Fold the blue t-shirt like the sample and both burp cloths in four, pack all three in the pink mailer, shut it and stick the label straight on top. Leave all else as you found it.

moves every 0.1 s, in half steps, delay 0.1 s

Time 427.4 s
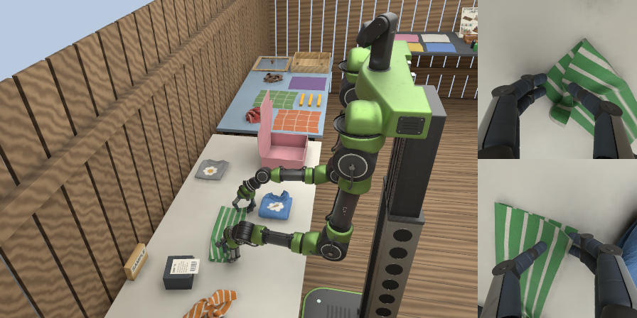C535 R486828601482598505597517519032t500475645i512524647m488524647e595760582 L468827527479598506447483583032t500525646i512476646m488476646e567760476

R510468499 L508470495499500495500
R505464499500496496500 L504468498
R503462499499496497500 L503466499499500497500
R503462499499496497500 L503466499499500497500
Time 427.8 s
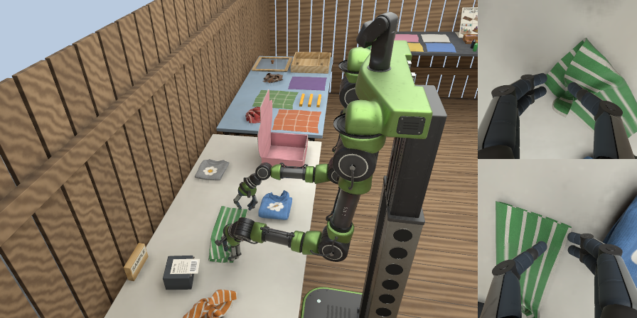C535 R487823602485599504597514521032t500475645i512524647m488524647e596760582 L468822527481598505446485583032t500525646i512476646m488476646e568760476

R503462499499496497500 L503464499499500497500
R503462499499496497500 L503466499499500497500
R503468499501496498500 L501470498
R501474498501496498500 L501478498
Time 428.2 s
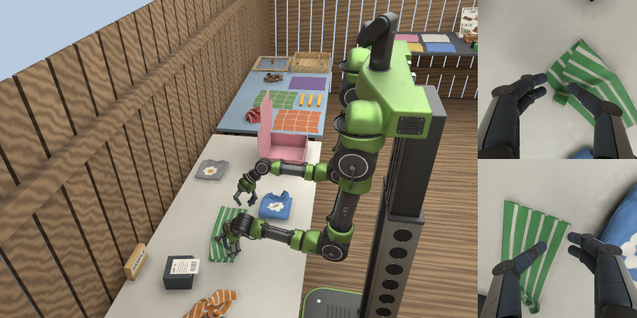C535 R487817602486599503597513523032t500475645i512524647m488524647e595760582 L469817527483598505446486583032t500525646i512476646m488476646e568760476

R501484498 L501486498
R501490498 L503492499
hold
hold
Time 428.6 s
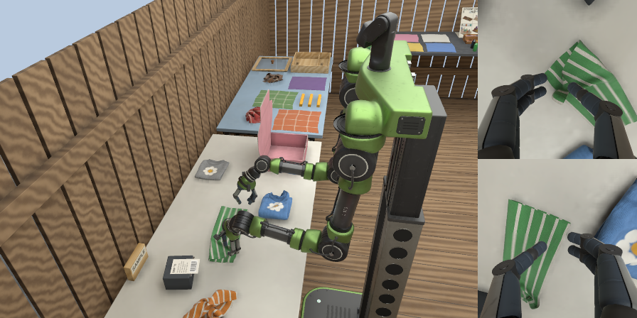C535 R487815601486599504596512524032t500475645i512524647m488524647e595760582 L469815526483598505446487583032t500525646i512476646m488476646e568760476

hold
L504500509497496498500t500496500i500504500m500503500
L505500522492492498500t500495500i500505500m500504500
L511498540488486497500t500495500i500505500m500504500
L515498549484482500500t500495500i500505500m500504500
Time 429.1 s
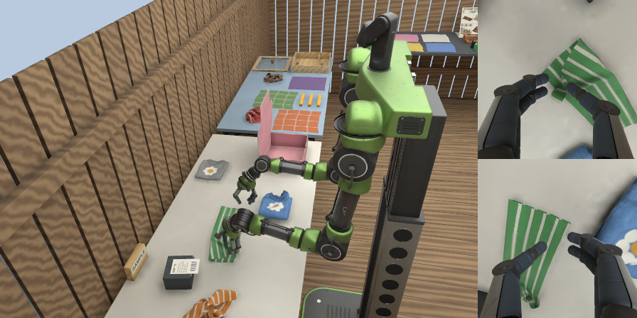C535 R487815601486599504596512524032t500475645i512524647m488524647e595760582 L469815529484599501443490581024t500521646i512480646m488479646e566759477

L518498555482478499500t500495500i500505500m500504500
L517498557481478500500t500495500i500505500m500504500
L515498556481478500500t500495500i500505500m500504500
L514498550482480499500t500495500i500505500m500504500
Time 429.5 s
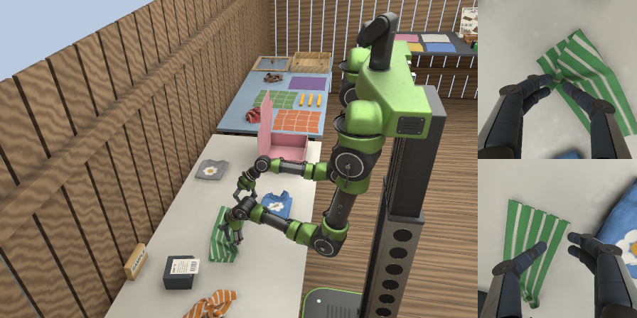C535 R487815601486599504596512524032t500475645i512524647m488524647e595760582 L472815538485598488433499574013t500515646i512486647m488483646e562759482

L509498536487484499500t500495500i500505500m500504500
Lt500495500i500505500m500504500
Lt500495500i500505500m500504500
Lt500495500i500505500m500504500
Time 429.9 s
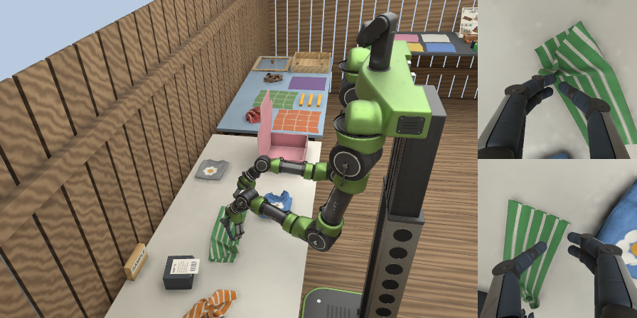C535 R487815602486599504596512524032t500475645i512524647m488524647e595760582 L473815543487597481428504570002t500509646i512491647m488488646e559758486

Li500505500m500504500
Lm500504500
Lm500504500
Lm500504500
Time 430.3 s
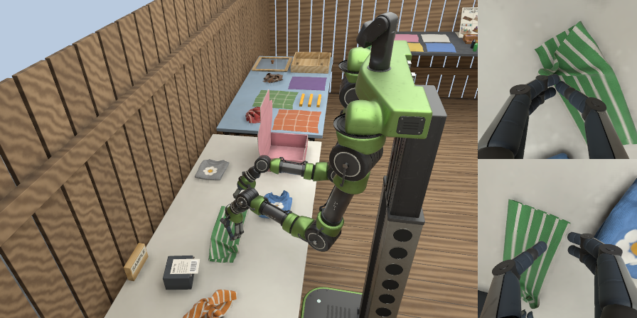C535 R487815601486599504596512524032t500475645i512524647m488524647e595760582 L473815543487597481428504570000t500506646i512495647m488492646e559758486

L503500502500504500500t500496498i500504498m500502499
L508502507496510500500t500490495i500508496m500506497
L511506516489520498500t500483490i500513493m500511494
L516512524484530495500t500487493i500511495m500508496
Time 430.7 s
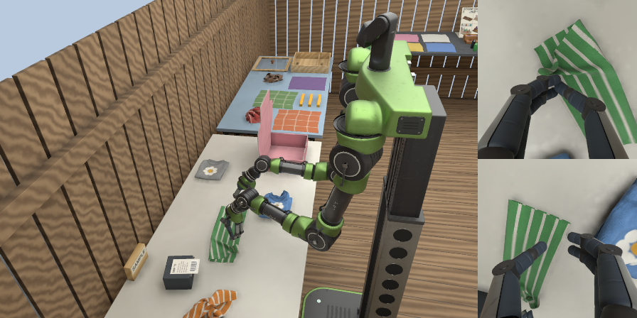C535 R487815601486599504596512524032t500475645i512524647m488524647e595760582 L473815544486597480432505573000t500502644i512497646m488496645e559758487

L519516530483538494500t500495498i500506498m500503499
L522516532480542495500t500500501i500501500m500498501
L519514530482538496500t500500501
L518512525484532495500t500500499
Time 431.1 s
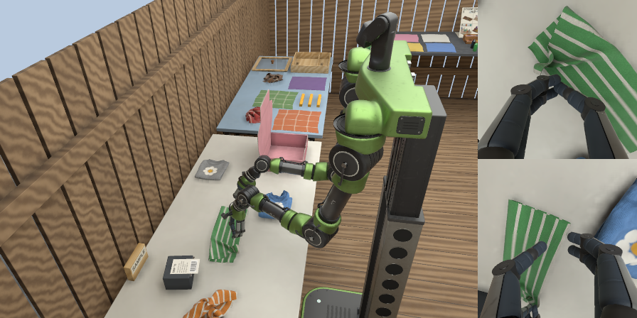C535 R487815602486599504596512524032t500475645i512524647m488524647e595760582 L476818549484595472449516585000t500504645i512496647m488494646e557757490

L513508517489522495500t500499499i500501499
hold
hold
L503500499500502500500
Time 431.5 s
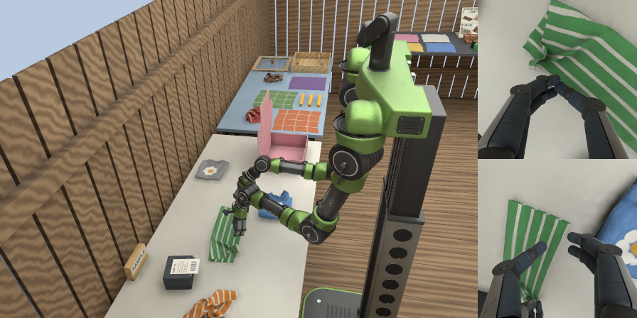C535 R487815602486599504596512524032t500475645i512524647m488524647e595760582 L478819551483594469458522588000t500504644i512496646m488494646e556756492

hold
hold
L502512501
L505526503
L506544506
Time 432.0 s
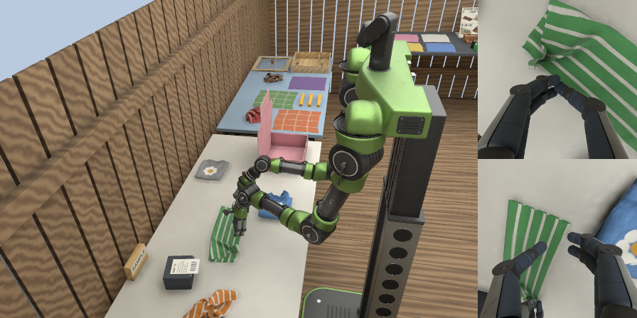C535 R487815601486599504596512524032t500475645i512524647m488524647e595760582 L478820551483594469459521588000t500504644i512496646m488494646e556756492

L506552506
L505546503
L503532495
L499518478
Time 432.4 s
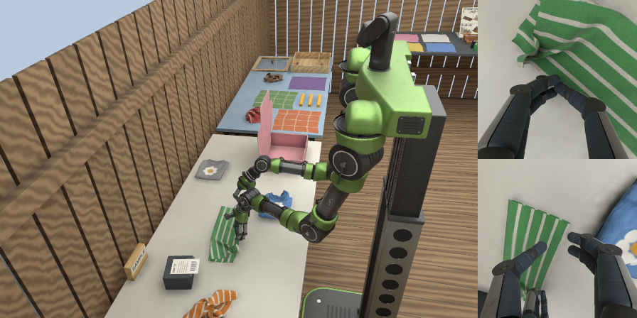C535 R487815602486599504596512524032t500475645i512524647m488524647e595760582 L478828552483594469458522588000t500504644i512496646m488494646e555755494

L492508460
L487502445
L485500440
L484500439
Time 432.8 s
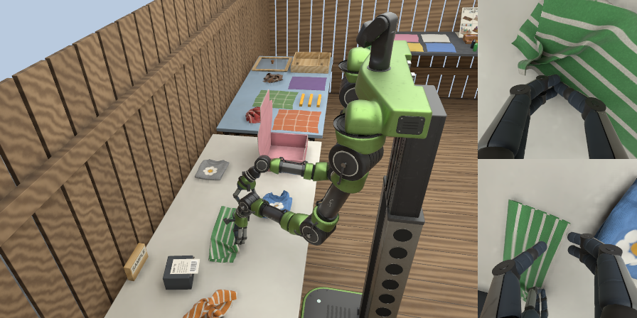C535 R487815602486599504596512524032t500475645i512524647m488524647e595760582 L477830546483594469458521588000t500504644i512496646m488494646e557757490

L483498443t500494498i500506498m500503499
L483498443t500485492i500513494m500510495
L482498445t500478486i500519490m500517491
L481498442i500519490
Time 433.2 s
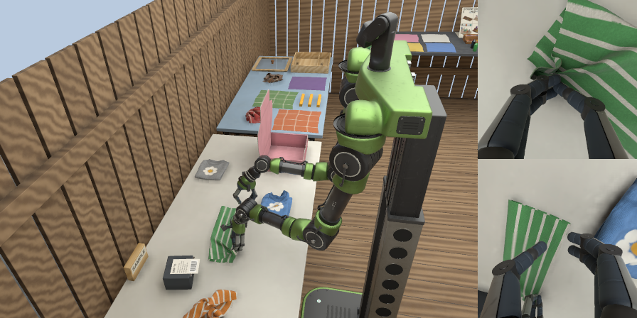C535 R487815601486599504596512524032t500475645i512524647m488524647e595760582 L474830538483594470459521588000t500502644i512497646m488495645e558757487

L481498442t500481488
L481498439
L480494444
L484492453504498500500
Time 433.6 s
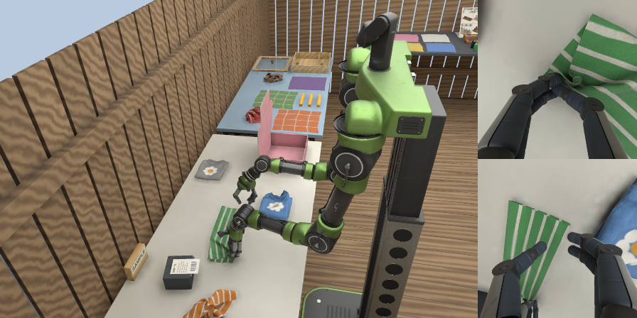C535 R487815601486599504596512524032t500475645i512524647m488524647e595760582 L471830527483594470459521589000t500499642i512499645m488497644e560758483

L489486465513494498500
L492474474520492498500
L493460481525490497500
L495446485527490498500
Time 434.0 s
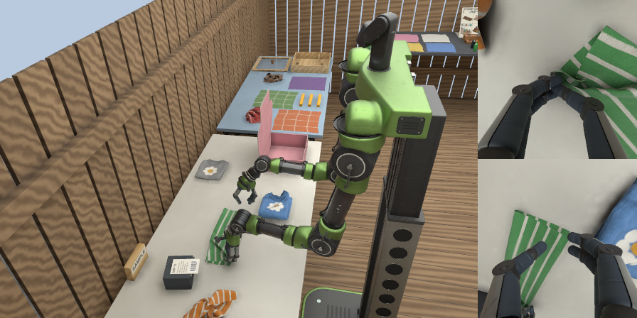C535 R487815601486599504596512524032t500475645i512524647m488524647e595760582 L469827521485596476456515589000t500499642i512499645m488497644e562759480

L497438489530488497500
L498440492525490497500
L499448495520492498500
L502468497513496498500
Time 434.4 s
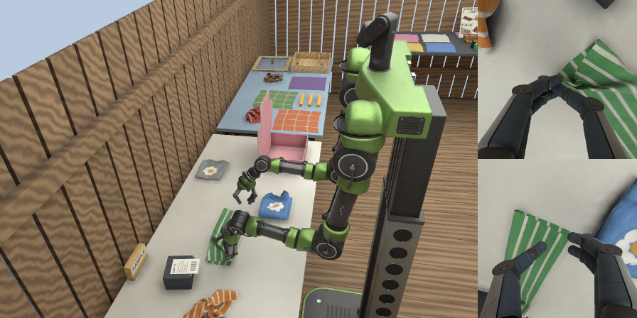C535 R487815601486599504596512524032t500475645i512524647m488524647e595760582 L468818520487599491451502587000t500499642i512499645m488497644e564759477

hold
Lt500485491i500514492m500512494
Lt500491494i500509495m500507496
Lt500497498i500504498m500502499
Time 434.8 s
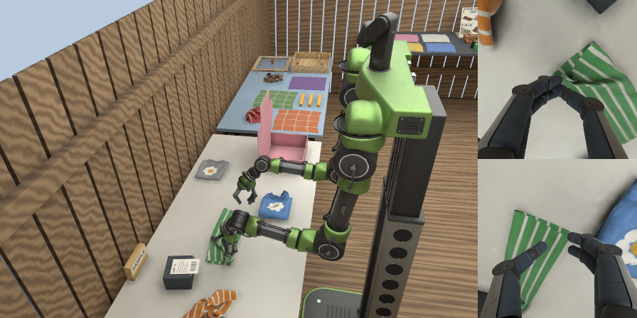C535 R487815601486599504596512524032t500475645i512524647m488524647e595760582 L468815520488599495450498586000t500501643i512498646m488495645e565759477

Lt500503501i500499500m500497501
L502498501500498500500t500503501i500498500m500497501
L500500504501498498500t500507501i500495500m500495501
L498502511504496498500t500513501i500489501m500491501
L495504516506494494500t500519502i500483502m500486502
L495506520509490494500t500511501i500490501m500492501
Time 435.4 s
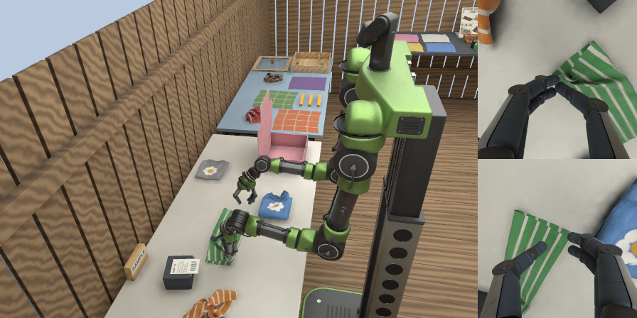C535 R487815601486599504596512524032t500475645i512524647m488524647e595760582 L468815521489599496448498586004t500511644i512490646m488489646e563759477

L493506524510490492500t500513501i500487500m500488500
L494506522510490492500t500507501i500493500m500493500
L496504518t500512500i500487500m500488500
L500504512505496496500i500491500
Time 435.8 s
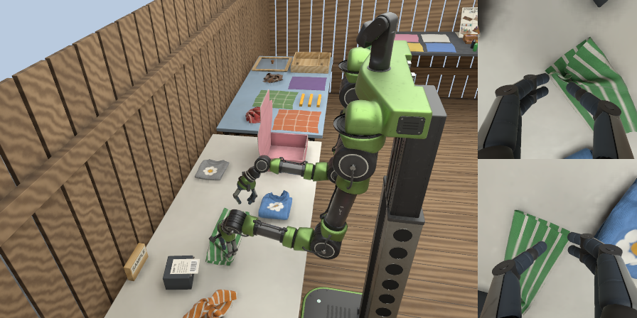C535 R487815601486599504596512524032t500475645i512524647m488524647e595760582 L466817525493600500443496582031t500525646i512477647m488477647e560759479

hold
L501498503501498498500t500501500i500498499
L500498500
hold
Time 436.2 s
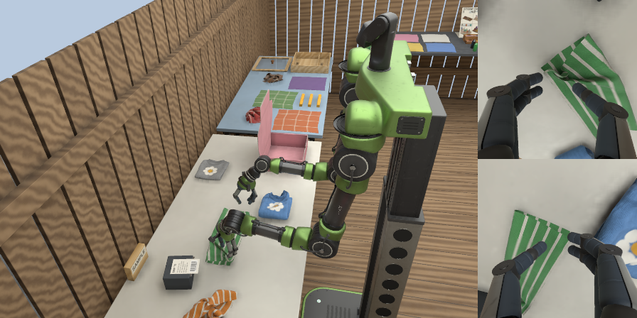C535 R487815601486599504596512524032t500475645i512524647m488524647e595760582 L466817526495600501442496582045t500532645i512469647m488469647e560758479

hold
L502498497500508500500
L502498497499516502500m500501499
L501500494499528502500t500496499i500502500m500504499
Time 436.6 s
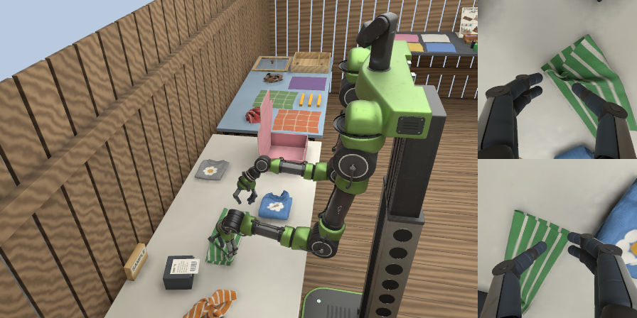C535 R487815601486599504596512524032t500475645i512524647m488524647e595760582 L466817526495600501444496583045t500531645i512469646m488469647e559758479

L501502491499538502500t500499500m500502500
L501504491499546502500t500497500i500502500m500503500
L501504491497548501500t500500501m500500501
L502508492497548501500
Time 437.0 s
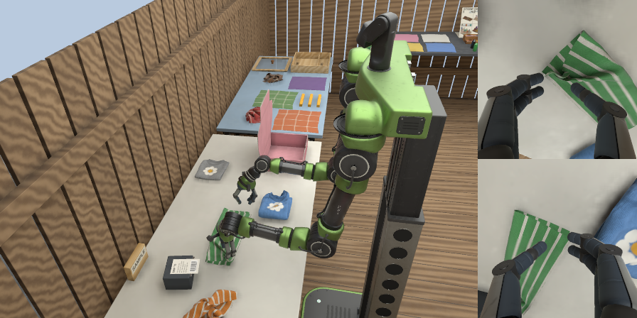C535 R487815601486599504596512524032t500475645i512524647m488524647e595760582 L466817525494600502463496593040t500529645i512471646m488472646e557758479

L502508492497548501500m500501500
L502510492497548501500m500501500
L502512492498546499500t500499500i500499501
L501512494498546499500i500501501
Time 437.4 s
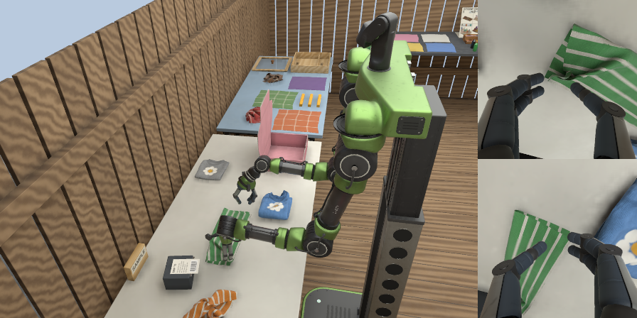C535 R487815601486599504596512524032t500475645i512524647m488524647e595760582 L466819523494600501490498599040t500529646i512471646m488472647e553757480

L501514494498546499500i500500501m500501500
L501518494497542501500i500502500
L501520494499534502500
L503530495499522502500
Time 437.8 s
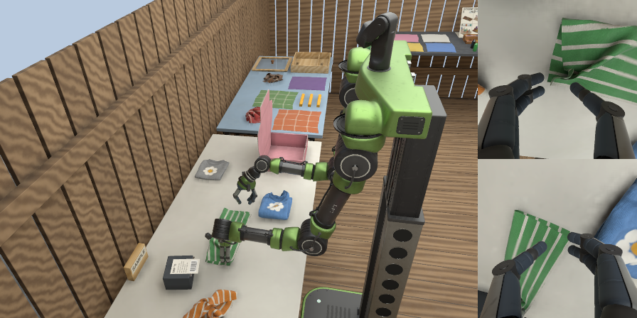C535 R487815601486599504596512524032t500475645i512524647m488524647e595760582 L466822523495600501515499599039t500529646i512472647m488473647e549756480

L503536495
L502538497
L501532498
L501520498
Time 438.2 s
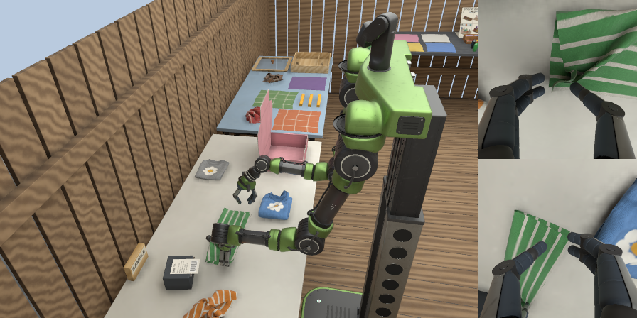C535 R487815601486599504596512524032t500475645i512524647m488524647e595760582 L466828522494600501522500598039t500529646i512472647m488473647e547755481

L503510499
hold
L503500499
hold
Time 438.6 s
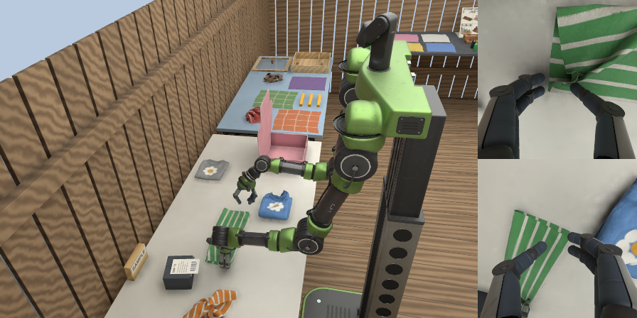C535 R487815601486599504596512524032t500475645i512524647m488524647e595760582 L466830522494600501522500598039t500529646i512473647m488473647e547755481

hold
Lt500494500i500506500m500506500
hold
Lt500494500i500506500m500506500
Lt500494500i500506500m500506500
Lt500494500i500506500m500506500
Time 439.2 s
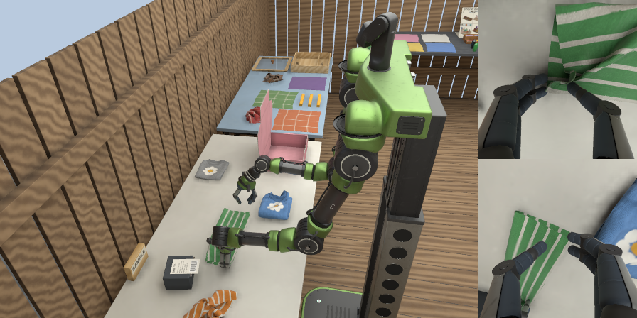C535 R487815601486599504596512524032t500475645i512524647m488524647e595760582 L466830522494600501522500598028t500523646i512478647m488479647e547755481

Lt500494500i500506500m500506500
Lt500494500i500506500m500506500
Lt500494500i500506500m500506500
Lt500494500i500506500m500506500
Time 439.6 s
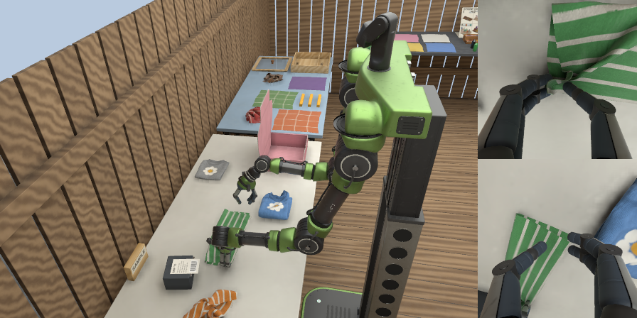C535 R487815601486599504596512524032t500475645i512524647m488524647e595760582 L466830522494600501522500598013t500515646i512485647m488486647e547755481

Lt500494500i500506500m500506500
Lt500494499i500506499m500506499
Lt500494499i500507499m500506499
Lt500494500i500506500m500506500
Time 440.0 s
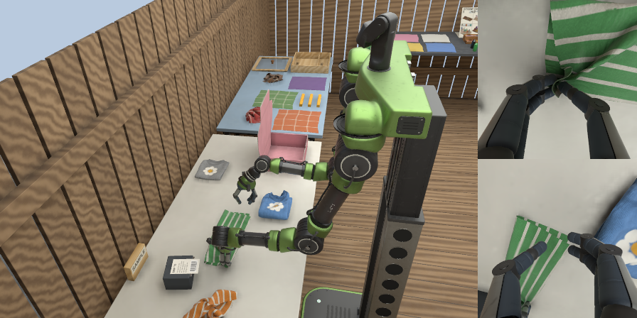C535 R487815601486599504596512524032t500475645i512524647m488524647e595760582 L466830522494600501522500598000t500509646i512492647m488493647e547755481

Li500505500m500505500
Lt500498499i500506499m500506499
Lt500488494i500510495m500510495
Lt500478488i500517491m500517491
Lt500472483i500522488m500521488
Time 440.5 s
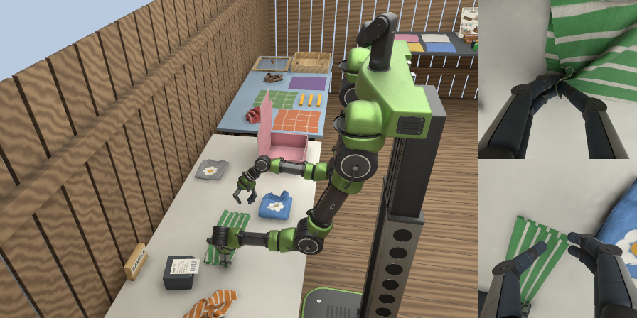C535 R487815601486599504596512524032t500475645i512524647m488524647e595760582 L466830522494600501522500598000t500507646i512495648m488496647e547755481

hold
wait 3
L502492501503498499500
L501482503505496499500
L499472506507494500500
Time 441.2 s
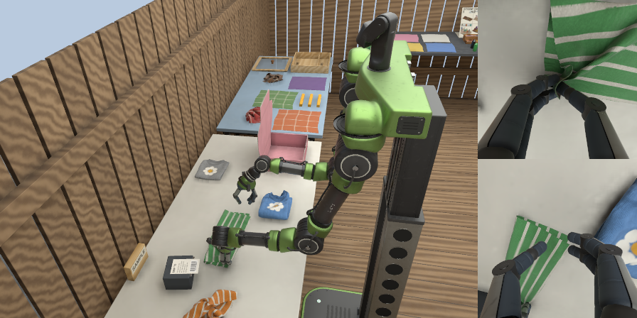C535 R487815601486599504596512524032t500475645i512524647m488524647e595760582 L466829522495600503521499598000t500505645i512495647m488498646e547755481

L495464509512492500500
L494458510512490500500
L491458511513488501500
L488458512513488501500
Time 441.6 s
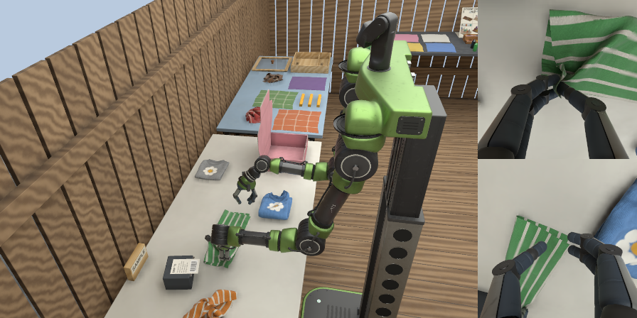C535 R487815601486599504596512524032t500475645i512524647m488524647e595760582 L465823524494599509516492598000t500505645i512495647m488498646e548756480

L488460512513488501500
L487462513512488500500t500475485
L486464512512488500500
L484466514512490500500
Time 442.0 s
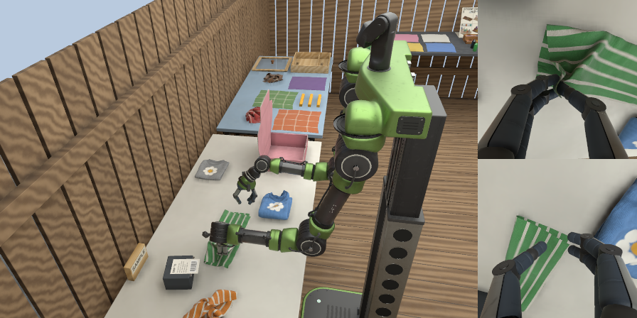C535 R487815601486599504596512524032t500475645i512524647m488524647e595760582 L462817526493599515509486599000t500505645i512495647m488498646e548756480

L482468515512490500500
L481468516510490499500
L479470515509490501500
L476470516509490501500
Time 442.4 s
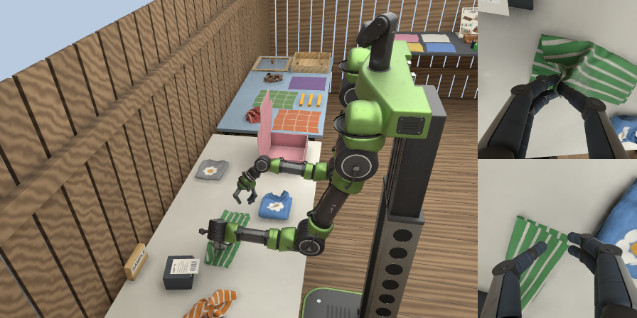C535 R487815601486599504596512524032t500475645i512524647m488524647e595760582 L460812529493598520504480598000t500505645i512495647m488498646e547755480

L474472517509490501500
L471472517510490499500
L470474519509490501500
L468476518509490501500
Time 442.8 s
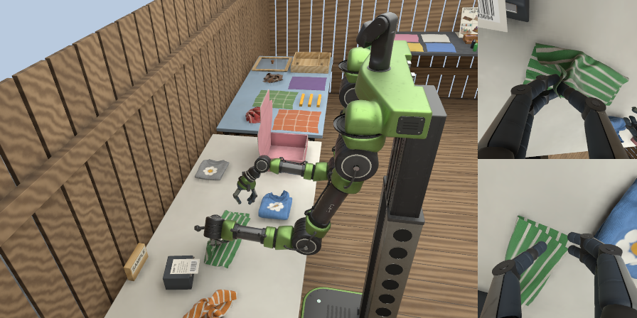C535 R487815601486599504596512524032t500475645i512524647m488524647e595760582 L454807532491596525498475597000t500505645i512495647m488498646e543754480

L468478518509490501500
L472482516507492500500
L477484512507494500500
L488490509504496500500
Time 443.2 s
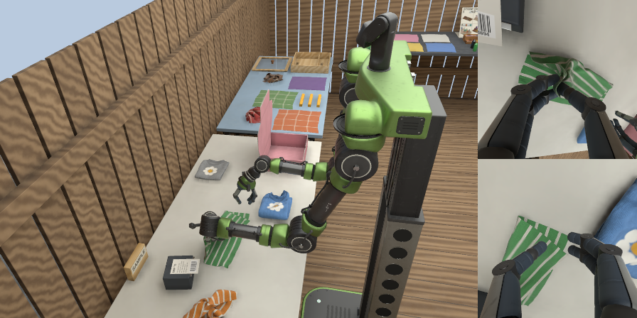C535 R487815601486599504596512524032t500475645i512524647m488524647e595760582 L449804535490595529493470595000t500505645i512495647m488498646e540753481

hold
hold
hold
L501498498
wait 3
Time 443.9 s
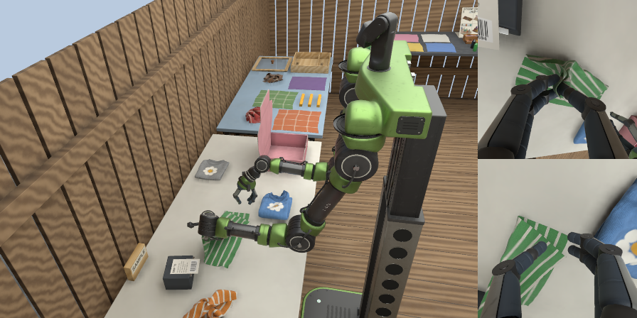C535 R487815601486599504596512524032t500475645i512524647m488524647e595760582 L448804535489595530492469595000t500505645i512495647m488498646e539752481

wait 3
L494500506497496501500
L484502511496490502500
L469506521494480506500
L460510527493474508500
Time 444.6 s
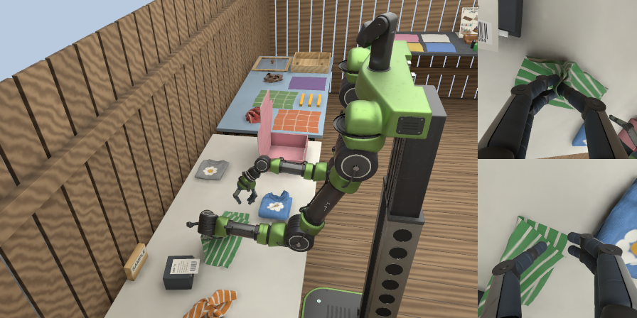C535 R487815601486599504596512524032t500475645i512524647m488524647e595760582 L445804537487595527488471595000t500505645i512495647m488498646e538752483

L454516530492470509500
L452518532492470509500
L454522530494470510500
L458524531494472510500
